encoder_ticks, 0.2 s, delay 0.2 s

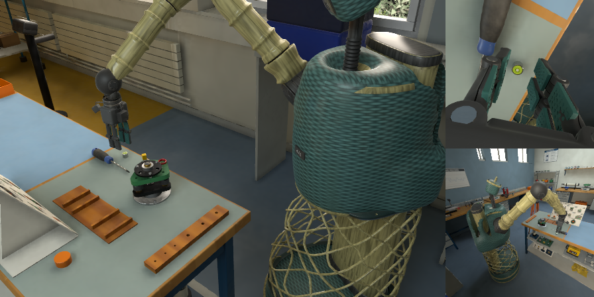R joints 147 27 6 103 -36 -49 69, 726 -374 65, 0 0 -100, -81 -59 0, 36. Torso joints 509. Base. Camera 791 950 805, -28 -80 -53, -94 35 -3
3723,2358,2121,3224,1640,1490,2838,36,509,0,0,2048

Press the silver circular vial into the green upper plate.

3694,2353,2114,3228,1636,1526,2839,36,509,0,0,2048
